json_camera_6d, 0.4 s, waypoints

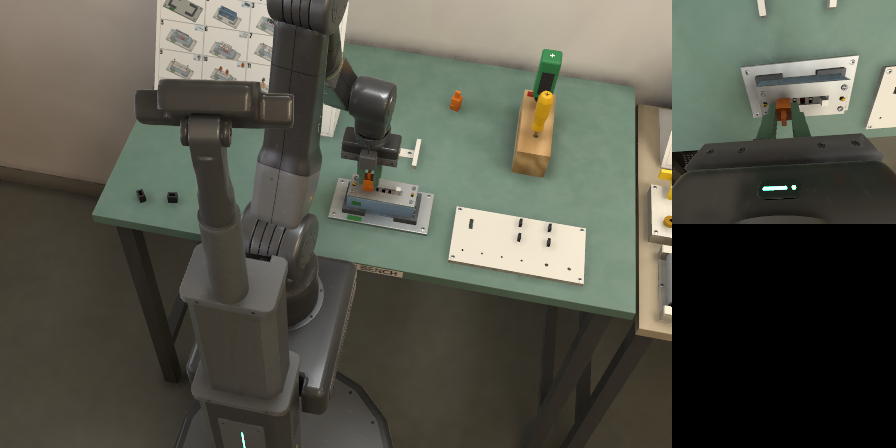R 68 -93 1742, -1 60 80, 98 18 -11, 19. Base. Camera 1432, 2 -60 -80
{"arm": {"position": [0.068, -0.093, 1.742], "rotation": [0.209, -0.784, 0.585, 0.978, 0.176, -0.114], "gripper": 0.019}, "base": [0.000, 0.000, 0.000]}

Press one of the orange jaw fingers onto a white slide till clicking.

{"arm": {"position": [0.067, -0.088, 1.749], "rotation": [0.209, -0.783, 0.586, 0.978, 0.176, -0.114], "gripper": 0.000}, "base": [0.000, 0.000, 0.000]}
